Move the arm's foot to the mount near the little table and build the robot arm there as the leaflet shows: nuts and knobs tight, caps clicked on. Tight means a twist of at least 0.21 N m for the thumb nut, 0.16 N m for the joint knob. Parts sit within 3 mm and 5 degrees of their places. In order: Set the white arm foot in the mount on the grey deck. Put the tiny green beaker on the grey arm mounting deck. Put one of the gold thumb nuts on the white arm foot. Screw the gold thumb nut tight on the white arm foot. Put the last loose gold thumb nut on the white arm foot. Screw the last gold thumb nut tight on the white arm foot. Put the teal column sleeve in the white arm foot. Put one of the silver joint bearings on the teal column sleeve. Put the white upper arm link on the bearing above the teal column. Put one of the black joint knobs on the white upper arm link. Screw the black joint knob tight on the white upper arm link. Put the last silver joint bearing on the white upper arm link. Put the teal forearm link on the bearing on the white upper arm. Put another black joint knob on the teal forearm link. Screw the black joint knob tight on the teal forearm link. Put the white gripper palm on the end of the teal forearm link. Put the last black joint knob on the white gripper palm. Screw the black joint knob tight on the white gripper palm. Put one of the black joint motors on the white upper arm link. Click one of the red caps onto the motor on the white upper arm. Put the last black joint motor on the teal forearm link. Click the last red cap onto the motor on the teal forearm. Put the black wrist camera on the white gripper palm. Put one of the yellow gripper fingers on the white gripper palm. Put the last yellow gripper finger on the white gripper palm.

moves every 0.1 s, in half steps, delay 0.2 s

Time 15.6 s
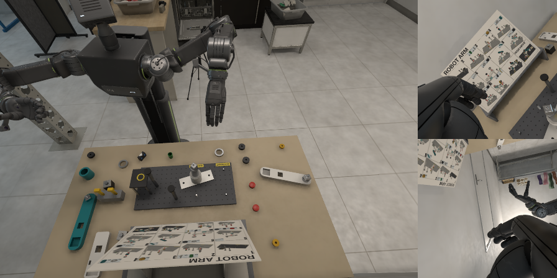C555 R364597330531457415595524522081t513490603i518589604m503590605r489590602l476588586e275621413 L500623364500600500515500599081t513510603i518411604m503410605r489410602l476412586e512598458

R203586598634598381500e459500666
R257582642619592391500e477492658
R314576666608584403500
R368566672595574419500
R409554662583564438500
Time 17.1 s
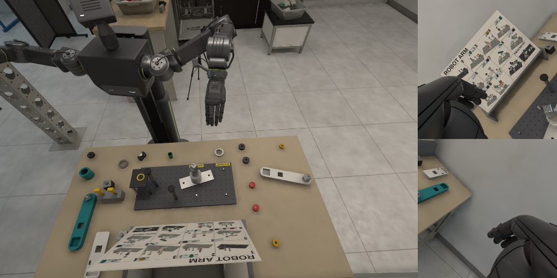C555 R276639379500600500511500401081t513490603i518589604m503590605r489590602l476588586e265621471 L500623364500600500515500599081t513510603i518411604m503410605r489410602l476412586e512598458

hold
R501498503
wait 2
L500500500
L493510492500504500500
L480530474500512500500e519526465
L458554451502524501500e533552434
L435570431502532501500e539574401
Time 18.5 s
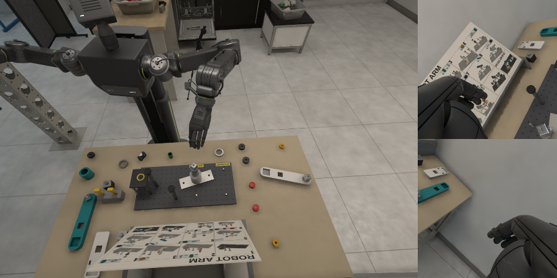C555 R276639379500600501511501401081t513490603i518589604m503590605r489590602l476588586e265621471 L486638349500600501537499593081t513510603i518411604m503410605r489410602l476412586e519612439

L496500503
hold
hold
L472508492500508500500t500499500i500501500m500501500r500501500l500501500
L443518483500518500500t500494501i500506501m500507500r500507500l500505503
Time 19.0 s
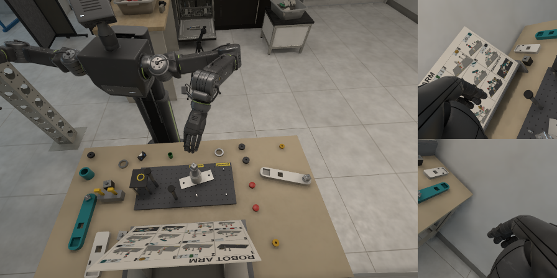C555 R276639380500600500511500401081t513490603i518589604m503590605r489590602l476588586e265622471 L483639347500600500540500592081t513510603i518411604m503410605r489410602l476412586e520615435

L412528474500526500500t500489501i500511501m500512500r500512500l500508504
L395534467500532500500t500485501i500514501m500512500r500512500
L382538462499534502500i500511500m500511500r500511500l500507503
L377540459499534502500t500489500i500505500m500503500r500506500l500506502e465582382
L374542460499532502500t500499500i500500499m500501500r500501500l500506502e455566385
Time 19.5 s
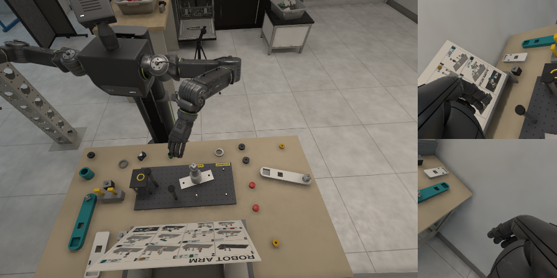C555 R276639380500600500511501401081t513490603i518589604m503590605r489590602l476588586e265622471 L468644342500600501554499584061t513497605i518424606m503423605r490422602l476420590e519622423

L373540462498532499500t500494500i500503500m500502500r500502500e448546393
L373540462498530499500t500501500i500501500m500503500e443530399
L371540461498530499500r500502500e436516403
L372540459497528501500e432512410
L374540460497526501500e423516411
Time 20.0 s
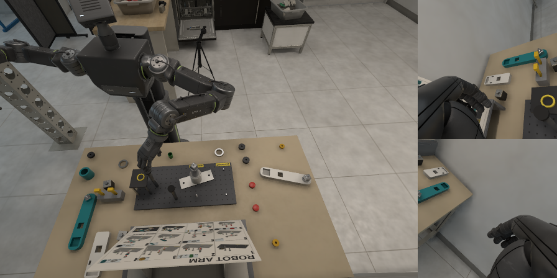C555 R276639379500600500511500401081t513490603i518589604m503590605r489590602l476588586e265621472 L442653333500600501572499569050t513491605i518429605m503428605r490428602l477427592e510635399

L376542461499524502500e415522416
R501498503 L376542461499522502500
L374542460499520502500
L375542458497518501500
L374542460497514501500
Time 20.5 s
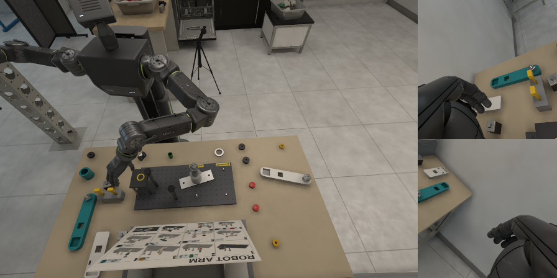C555 R276639379500600500511501401081t513490603i518589604m503590605r489590602l476588586e265621472 L415662324500600501584499555052t513492605i518428605m503428605r490428602l477427592e493639380

L377542459497512501500
L380540461497510501500
L386538462497508501500
L400534467497506501500
L415530473
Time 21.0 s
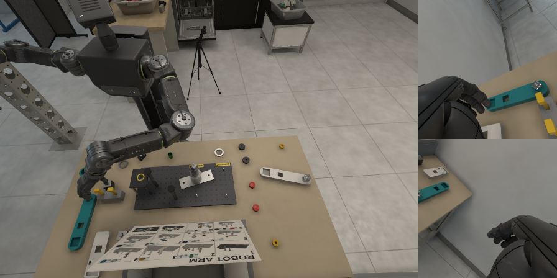C555 R276639380500600500511501401081t513490603i518589604m503590605r489590602l476588586e265621472 L388671314501600501589499546052t513492605i518428605m503428605r490428602l477427592e470643367

L446520483
hold
hold
L504500500499500502500
hold
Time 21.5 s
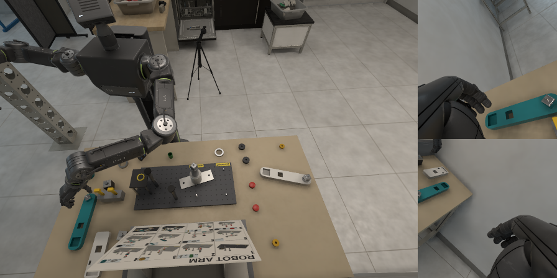C555 R275639380500600500511501401081t513490603i518589604m503590605r489590602l476588586e265621472 L374676310501600500590499543052t513492605i518428605m503428605r490428602l477427592e453645363

hold
hold
hold
hold
L505496503
hold
